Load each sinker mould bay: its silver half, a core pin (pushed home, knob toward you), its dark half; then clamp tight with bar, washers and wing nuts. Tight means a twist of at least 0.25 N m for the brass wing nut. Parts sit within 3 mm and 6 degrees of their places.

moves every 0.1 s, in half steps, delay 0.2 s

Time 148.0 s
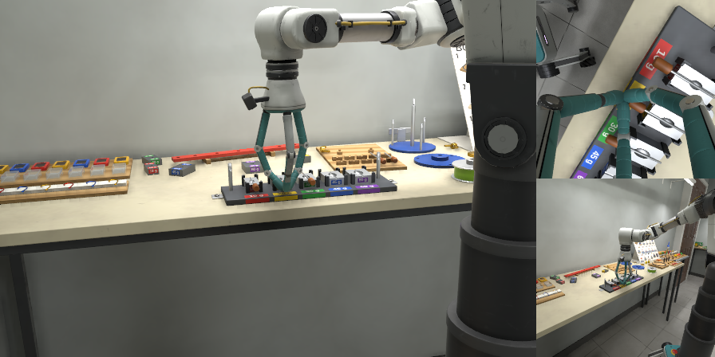C516 R504578514500600499481501598000t500492699i506500699m495500699e591503543

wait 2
R498498506t500505498
Ri495504499
hold
Rm505502499
Rt500504499
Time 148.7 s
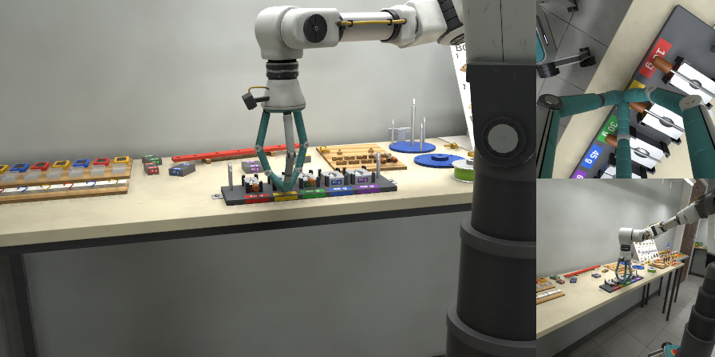C516 R504578515500600499481501598000t500491699i506499698m495500699e591502543

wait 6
R498496506
hold
hold
R501498503
R501498498
R502498494
R502498489
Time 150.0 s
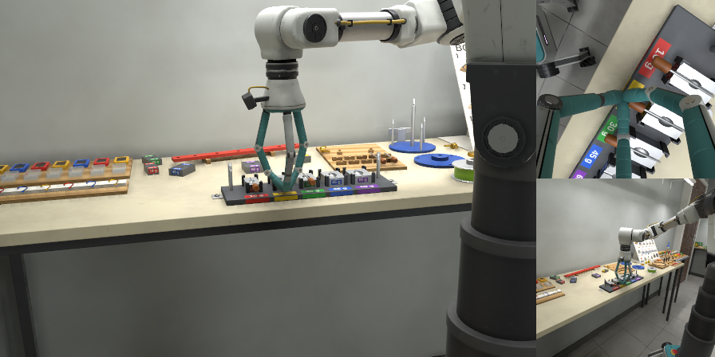C516 R504578515500600500481500598000t500491699i506499698m495500699e591502543

R503498485
R499498483
R476498478t500503499
R450498475t500503499
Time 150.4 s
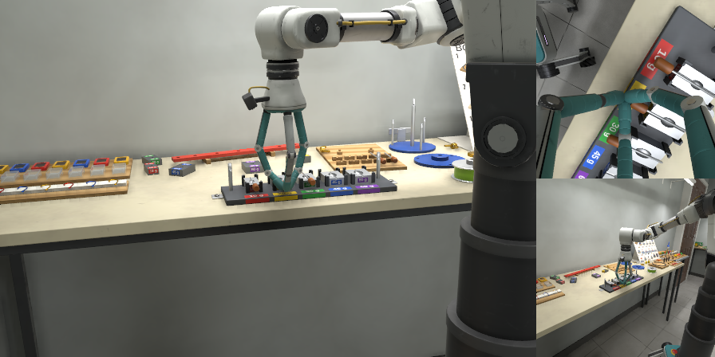C516 R504578514500600500482500598000t500493699i505503699m495503699e590502543

R425498475t500495501i503504501m500501500
R419498478t500498501i500502501m502500500
R438498486i500502501
hold
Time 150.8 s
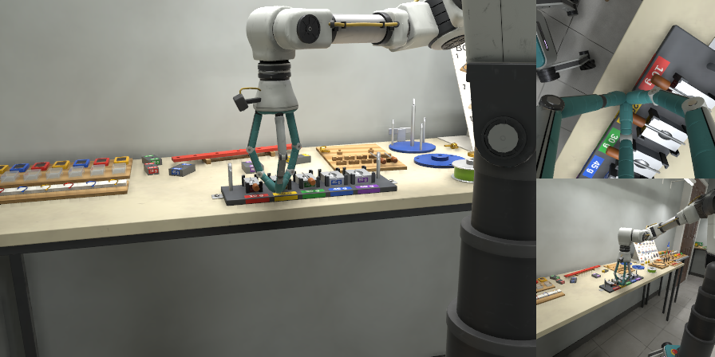C516 R497578511500600500482500598003t500491699i507505699m495504699e581504541

Rt500502500i499501500
Rt500503500i498500500
Rt500503500
Rt500500499i500501499
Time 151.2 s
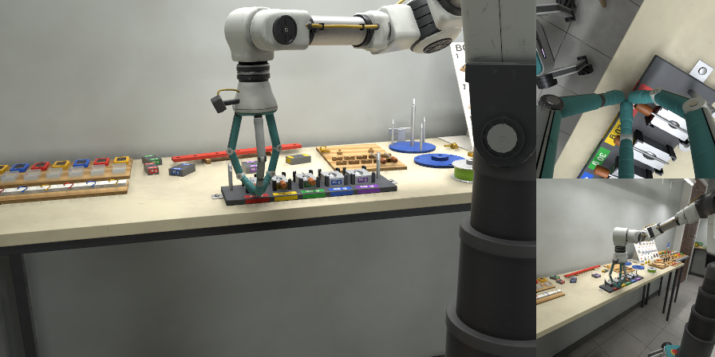C516 R491578510500600500482500598002t500493699i506506700m496504700e577505539

Rt500517492i477488488m524487488
Rt500534482i457476471m544475471
Rt500536480i454475467m547473466
R499496502t500526486i465480477m538478475
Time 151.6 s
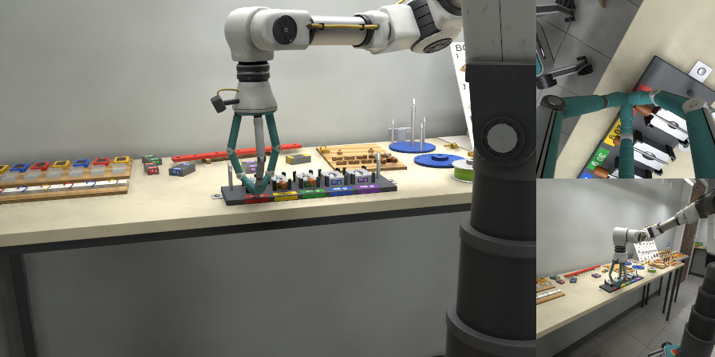C516 R491578510500600500482500598000t500498696i503505698m497503699e577505539

R499496504t500516492i475484485m529483482
R497496508t500508497i486490492m520490490
R499498509t500501500i496496498m509496496
R499498509t500497501i501500500m504500498
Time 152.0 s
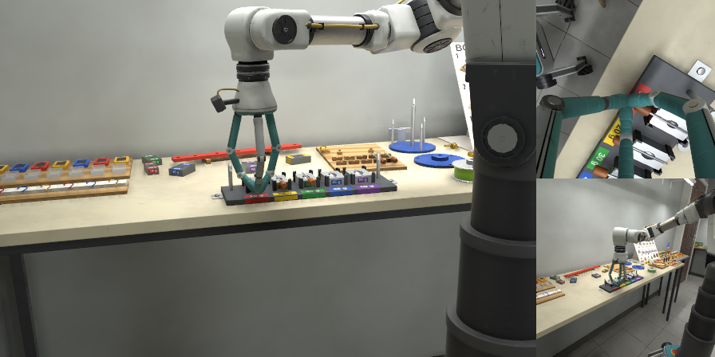C516 R490578510500600500482500598000t500497696i503504697m496503699e577505540

R499498509
hold
Rm504500499
hold
